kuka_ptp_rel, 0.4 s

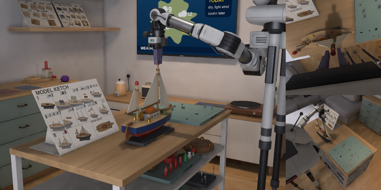R joints -92 108 72 85 71 109 -1, 598 377 364, 0 -2 -100, 3 -100 2, 25. Torso joints 635. Base. Camera -260 1790 521, 55 -82 -19, -83 -56 0

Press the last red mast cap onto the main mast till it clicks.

PTP_REL {A1 -0.06, A2 1.95, A3 -1.74, A4 -0.52, A5 -1.94, A6 1.76, A7 -0.78}
GRIP(60.0)
